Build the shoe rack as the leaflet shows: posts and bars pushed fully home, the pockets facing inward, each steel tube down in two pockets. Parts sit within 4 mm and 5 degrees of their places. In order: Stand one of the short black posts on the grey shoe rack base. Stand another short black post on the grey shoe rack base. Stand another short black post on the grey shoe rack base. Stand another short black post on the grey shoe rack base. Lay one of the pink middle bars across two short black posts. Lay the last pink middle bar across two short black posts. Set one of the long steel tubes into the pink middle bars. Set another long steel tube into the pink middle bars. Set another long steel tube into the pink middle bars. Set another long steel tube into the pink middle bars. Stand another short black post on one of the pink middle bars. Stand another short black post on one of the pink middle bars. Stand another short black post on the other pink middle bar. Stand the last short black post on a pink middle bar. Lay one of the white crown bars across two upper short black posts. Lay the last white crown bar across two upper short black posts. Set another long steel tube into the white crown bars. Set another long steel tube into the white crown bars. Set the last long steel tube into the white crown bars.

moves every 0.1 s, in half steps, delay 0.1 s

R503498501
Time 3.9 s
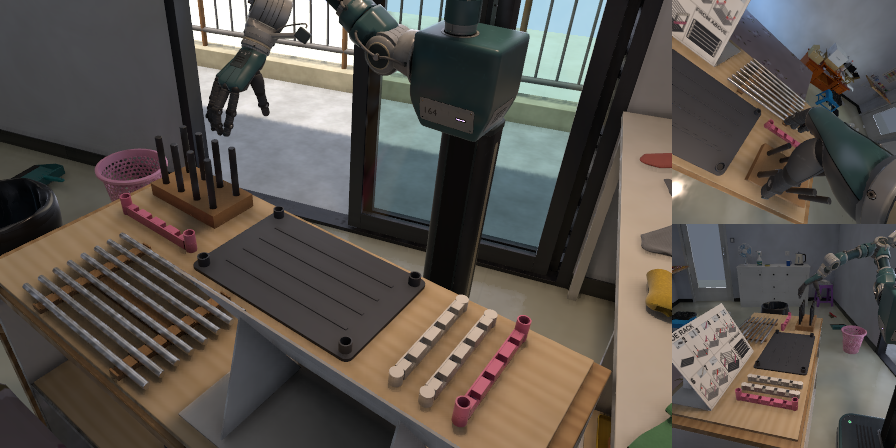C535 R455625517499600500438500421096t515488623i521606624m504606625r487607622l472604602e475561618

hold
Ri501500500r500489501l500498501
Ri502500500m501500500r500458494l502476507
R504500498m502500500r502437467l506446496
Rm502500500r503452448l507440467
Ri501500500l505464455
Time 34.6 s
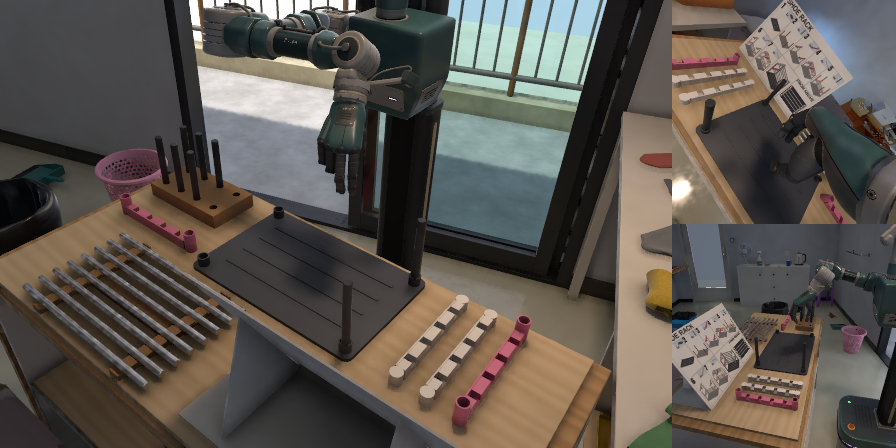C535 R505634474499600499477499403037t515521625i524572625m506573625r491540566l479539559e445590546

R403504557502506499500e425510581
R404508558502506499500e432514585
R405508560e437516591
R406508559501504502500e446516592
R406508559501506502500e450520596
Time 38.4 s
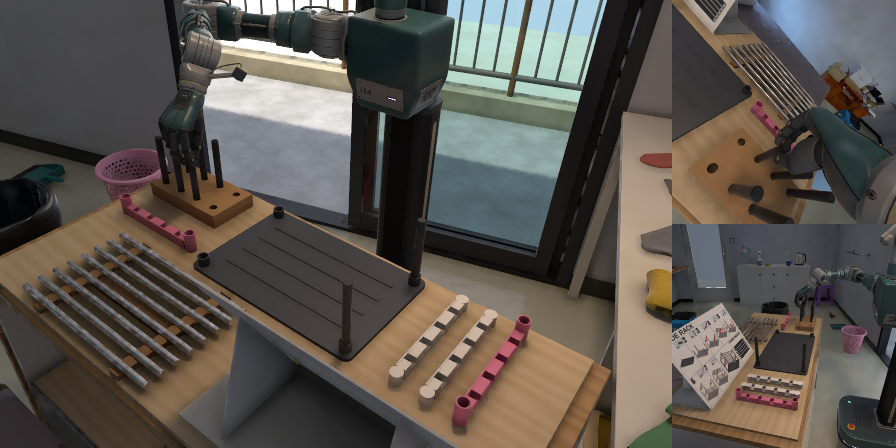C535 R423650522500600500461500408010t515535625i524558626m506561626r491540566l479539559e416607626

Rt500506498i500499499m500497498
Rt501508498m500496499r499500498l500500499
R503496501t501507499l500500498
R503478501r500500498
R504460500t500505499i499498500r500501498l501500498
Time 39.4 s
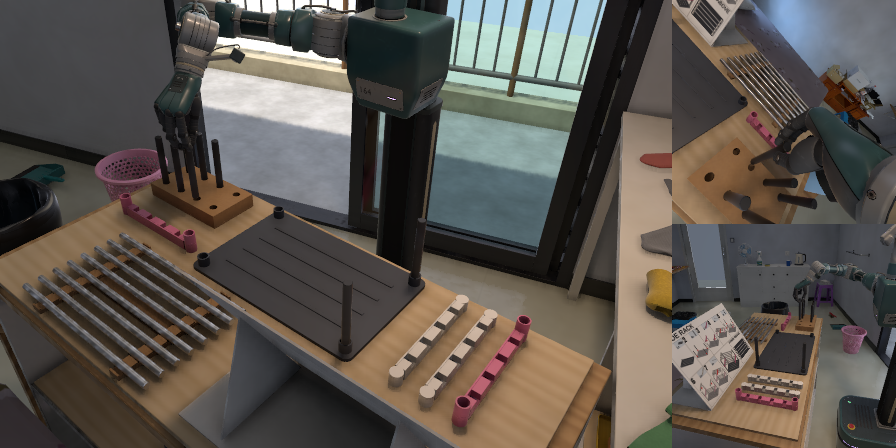C535 R424638517500600500461500408009t515536625i523558626m506561626r490541563l479540557e415603622

R540470397
R542478392
R538488392e518480388
R522506397
R505522407
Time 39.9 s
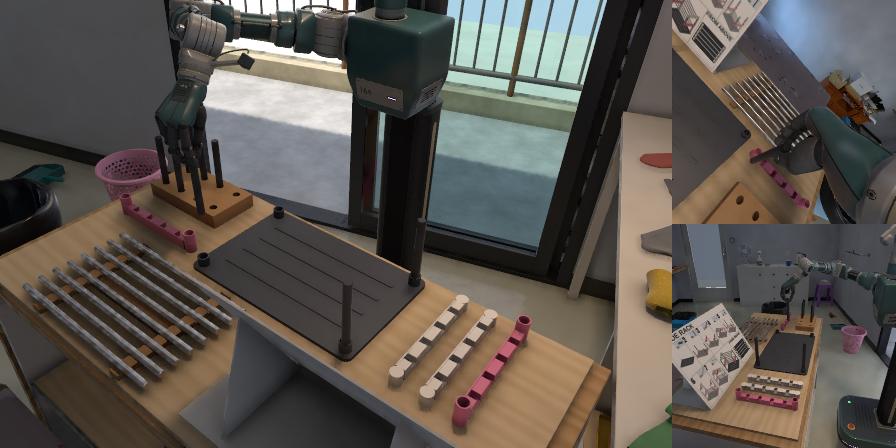C535 R432633490500600500461501408009t515536625i523558626m506561626r490541562l479540557e416597594

R491536434
R486536456
R488526479
R493514490
hold
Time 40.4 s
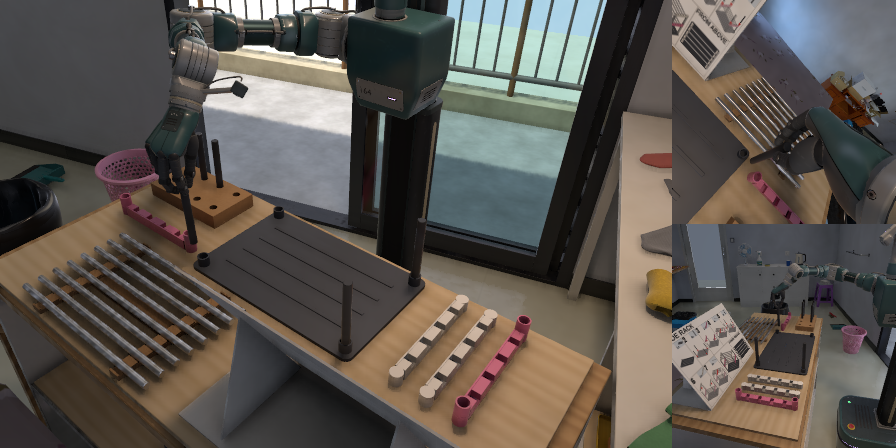C535 R430640477500600500461500408009t515536625i523558626m506561626r490541562l479540557e420600580

hold
R503500501
hold
hold
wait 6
R517502490
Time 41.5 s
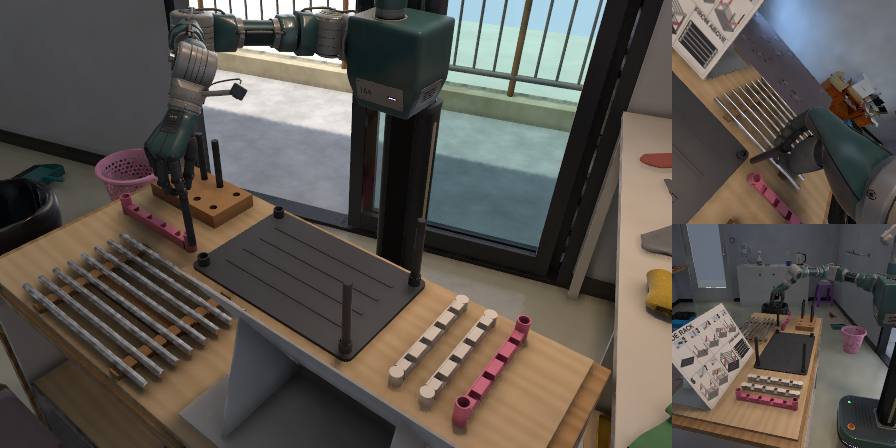C535 R429640477500600500461500408009t515536625i523558626m506561626r490541562l479540557e420601580

R532504478
R535508475
R526510481
R515512491
R508512498
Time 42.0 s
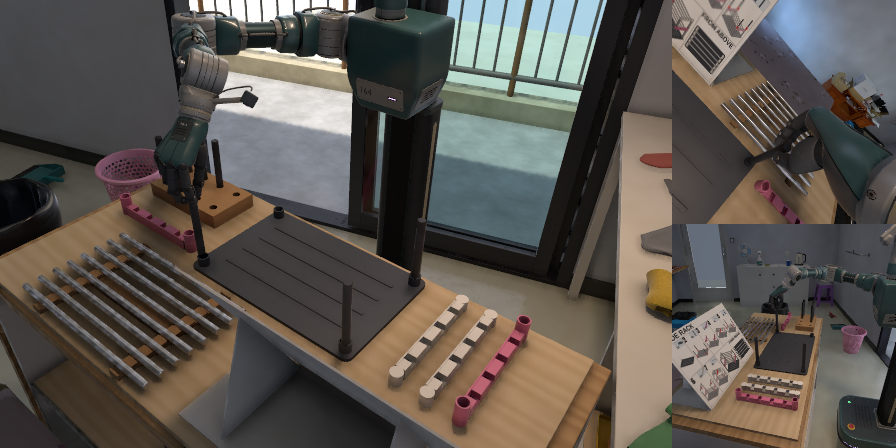C535 R435642472500600500461500408009t515536625i523558626m506561626r490541562l479540557e422601575

R503514501
R504516503
R504520505e499502503
R505522506e498506501
R504518505e498510501
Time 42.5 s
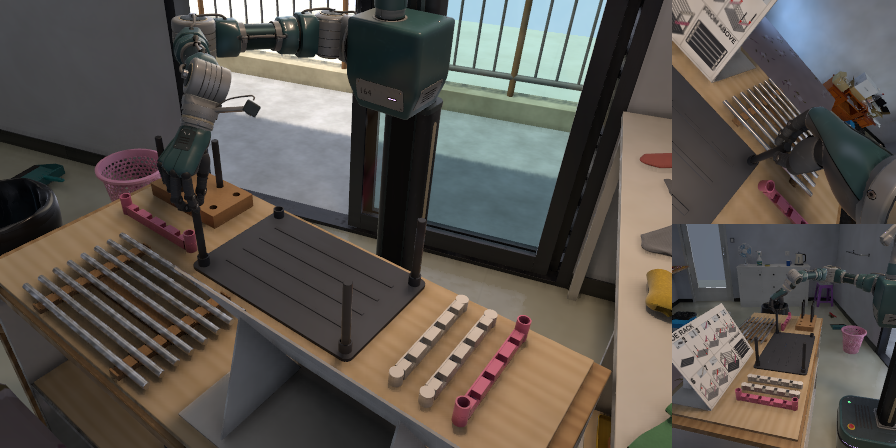C535 R435647472500600500461500408009t515536625i523558626m506561626r490541562l479540557e422603575

R504514503e498510501
Re501502497
R503502501
hold
hold
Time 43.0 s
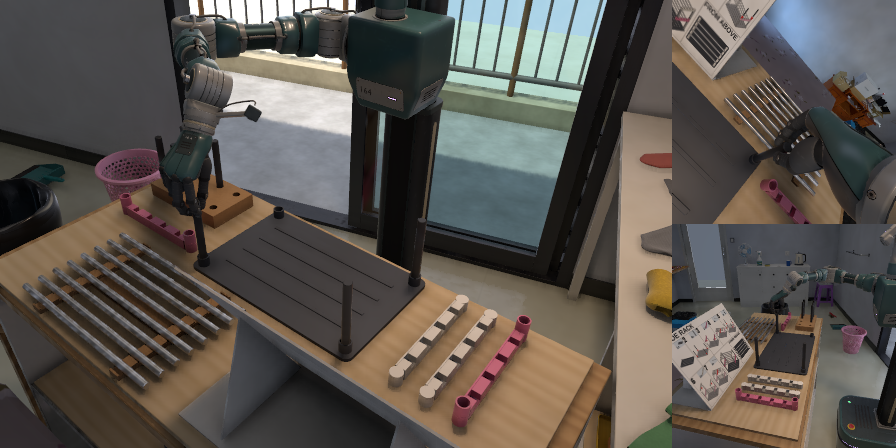C535 R436649473500600500461500408009t515536625i523558626m506561626r490541562l479540557e421603576

Rt499504499m500498499
Rt500501500i500499500m500499500
Rt500499500i500501500m500501500
Rt500499500i500502500m500501500
Rt500498500i500503500m500502500
Rt500498500i500503500m500503500
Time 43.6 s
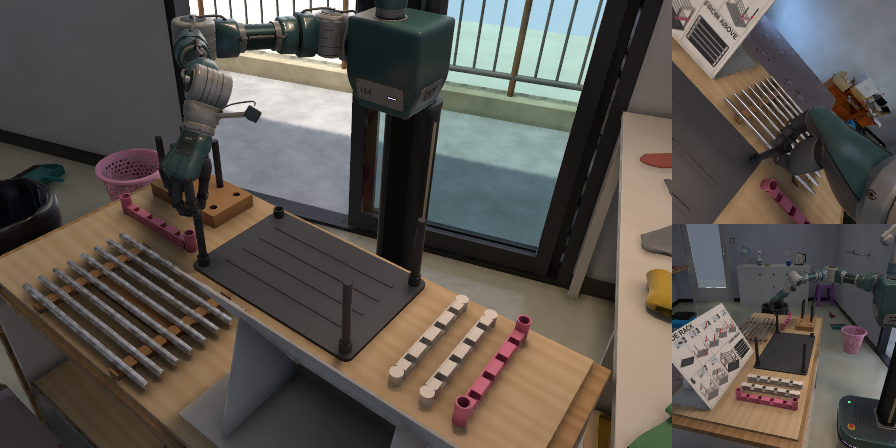C535 R435649473500600500461500408012t515534625i523559626m506562626r490541562l479540557e421604576

Rt500494500i500506500m500505500r500500501l500500501
Rt500490500i500510500m500510500r500500502l500500502
Rt500489500i500510500m500510500
Rt500493499m500505499r500500502
Rl500500501
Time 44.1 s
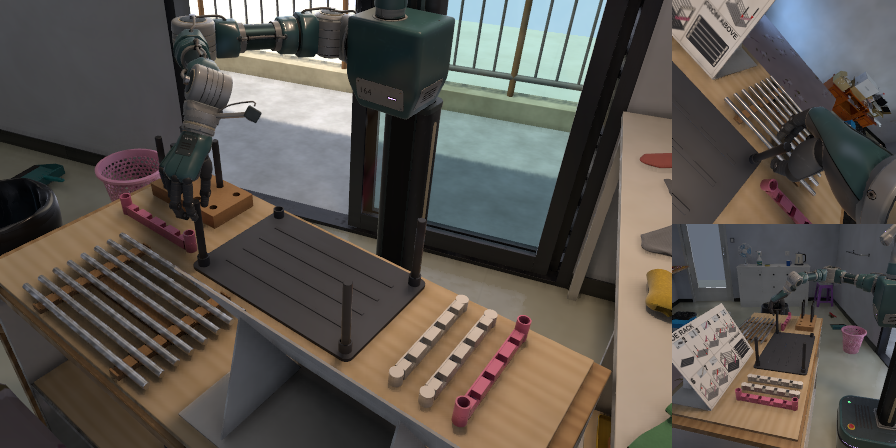C535 R435649473500600500461500408034t515523625i524571626m506573626r490541564l479540558e421604576

Rm500499500r500499501
R503494501
R503476501
R503454501
R502442510
